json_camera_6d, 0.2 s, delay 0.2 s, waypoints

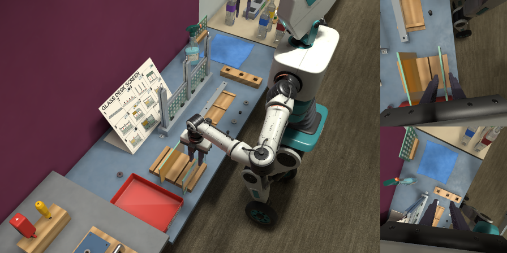R 274 -590 1774, 1 64 77, 97 19 -17, 39. L 26 153 1505, 1 64 77, 87 37 -32, 33. Base. Camera 2108, -1 -64 -77
{"right": {"position": [0.274, -0.590, 1.774], "rotation": [0.248, -0.744, 0.620, 0.969, 0.185, -0.165], "gripper": 0.039}, "left": {"position": [0.026, 0.153, 1.505], "rotation": [0.488, -0.676, 0.552, 0.873, 0.369, -0.319], "gripper": 0.033}, "base": [0.000, 0.000, 0.000]}

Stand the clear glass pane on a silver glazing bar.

{"right": {"position": [0.274, -0.590, 1.774], "rotation": [0.240, -0.750, 0.616, 0.971, 0.180, -0.159], "gripper": 0.039}, "left": {"position": [0.026, 0.163, 1.516], "rotation": [0.488, -0.675, 0.553, 0.873, 0.374, -0.313], "gripper": 0.033}, "base": [-0.001, 0.000, 0.000]}
